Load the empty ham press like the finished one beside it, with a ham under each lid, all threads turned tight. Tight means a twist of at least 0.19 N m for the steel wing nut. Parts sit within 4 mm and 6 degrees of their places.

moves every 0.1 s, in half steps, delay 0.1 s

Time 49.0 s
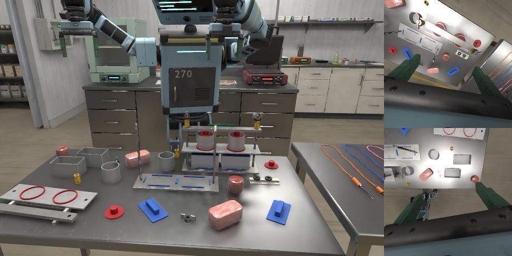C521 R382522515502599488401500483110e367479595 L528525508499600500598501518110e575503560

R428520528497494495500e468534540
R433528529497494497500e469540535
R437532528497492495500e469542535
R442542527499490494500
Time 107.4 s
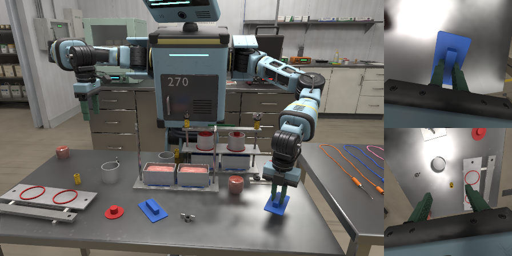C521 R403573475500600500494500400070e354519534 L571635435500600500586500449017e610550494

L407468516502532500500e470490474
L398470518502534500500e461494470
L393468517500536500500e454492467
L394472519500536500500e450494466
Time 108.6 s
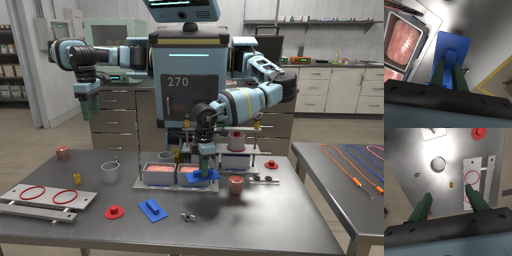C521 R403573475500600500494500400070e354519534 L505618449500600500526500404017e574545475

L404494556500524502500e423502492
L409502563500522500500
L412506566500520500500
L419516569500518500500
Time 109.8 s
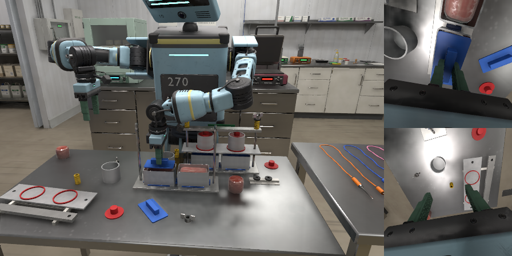C521 R403573475500600500494500400070e354519534 L464623478500600501494501400017e540552477

L500502500
L500506500498500500500
L500510500
L500510500
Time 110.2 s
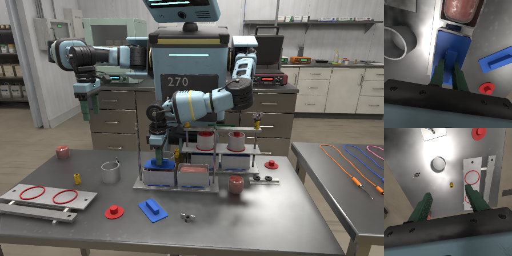C521 R403573475500600500494500400070e354519534 L464624478499600500494500400017e540552477

L500510500
L500512500
L500512500
L500510500
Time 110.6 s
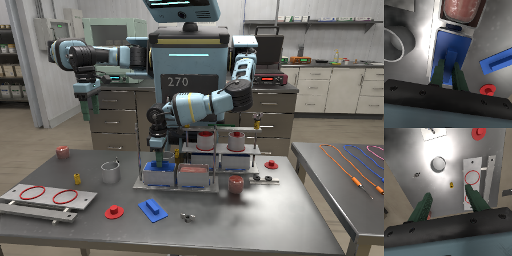C521 R403573475500600500494500400070e354519534 L465627478500600500494500400017e539554477

L500508500
hold
hold
L500500500500500500512
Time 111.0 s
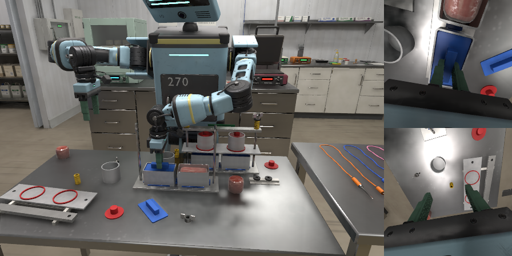C521 R403573475500600500494500400070e354519534 L465628478500600500494500400017e539554478

hold
hold
hold
L500496500e497490497
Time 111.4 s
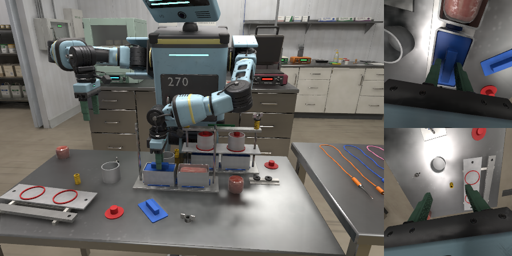C521 R403573475500600500494500400070e354519534 L465628478500600500494500400029e539554478

R500496500 L500470500
R502494498 L502438500
L510412498
R505502497500502500500 L520400500
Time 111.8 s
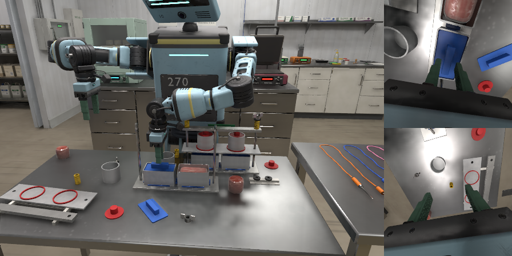C521 R403573474500600500494500400070e354519534 L465619478499600500494500400029e540550476

R519520486500508500500 L538402498
R535540474500516500497 L555410498e558444485
R553558462500522500500 L575420496
R563568451500526500497e543504423 L589426495
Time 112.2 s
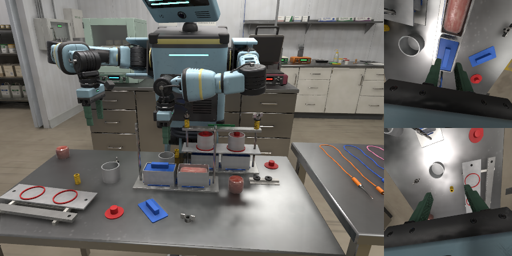C521 R409578470500600500486500401067e356519529 L474598477499600499494499400029e549538473

R569574450500530500500e551508417 L599430495
R569572450498530500497 L603432494
R569574452498530500500 L605440493
R569574450500530500497 L609448493
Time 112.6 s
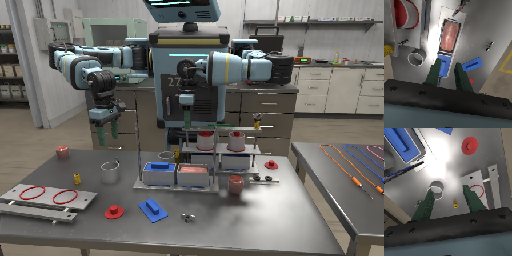C521 R424595459500600500464500407061e366522512 L496582476499600499494499400029e570529473

R571574452500530500500 L612458490
R572574454498530498497 L614466487
R572574456498530498500e574538447 L617476485e607488557
R570574456498530500497 L619486482e604492565
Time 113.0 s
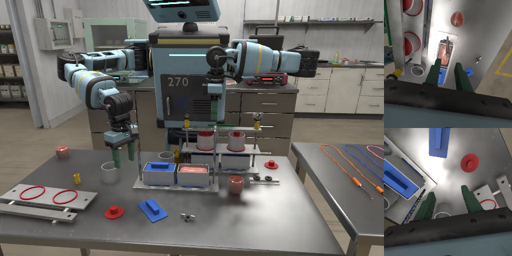C521 R439611449500600501444501417055e381530497 L521574473499600499494499400029e594525480

R572574456498528500500 L620496480e597502571
R571574458500528500497 L620502478502500500500e588508575
R561564460500526500500 L620504476
R550552467498522500497 L618504476
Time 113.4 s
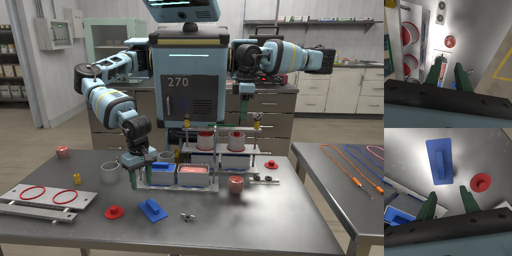C521 R456629438500600501426501433049e404543486 L550573468499600500494500400029e620526500

R538540475498516498500 L606506479
R527528482498510498497 L592504482
R512514489500506500500 L568502485
R503504497500502500497 L547502490
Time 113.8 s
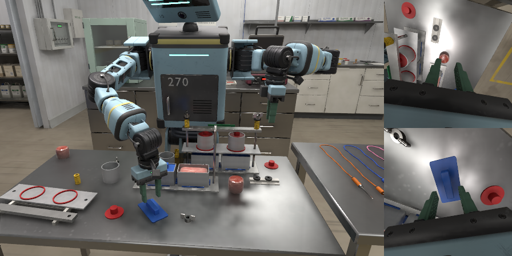C521 R462635435500600500420500440043e412548485 L569574465499600500494500400029e628527511

R500500500 L523502495
hold
hold
hold
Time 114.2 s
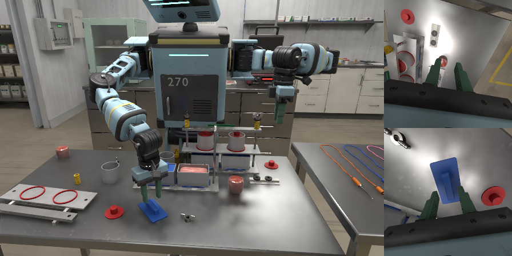C521 R462635434500600500420500440040e413549484 L574574464499600500494500400029e630528515

hold
R500508500
R500520500498500500500
R500532500
R500538500
